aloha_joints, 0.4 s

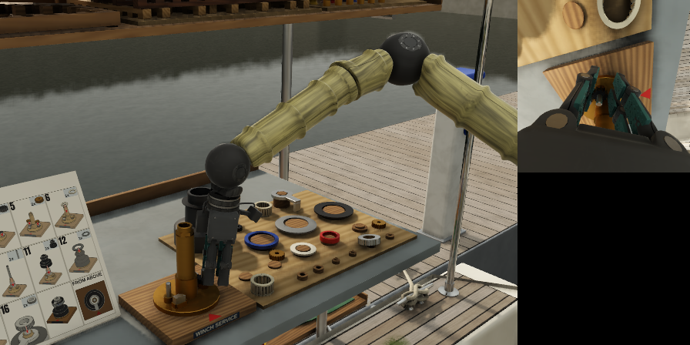R joints 121 11 57 91 -61 -62 30, 770 115 67, 9 7 -99, -59 81 0, 27. Torso joints 550. Camera 210 1055 684, 42 -84 -34, -89 -45 1
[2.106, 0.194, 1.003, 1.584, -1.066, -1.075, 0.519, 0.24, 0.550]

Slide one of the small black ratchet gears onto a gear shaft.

[2.106, 0.195, 1.003, 1.585, -1.065, -1.073, 0.519, 0.33, 0.550]
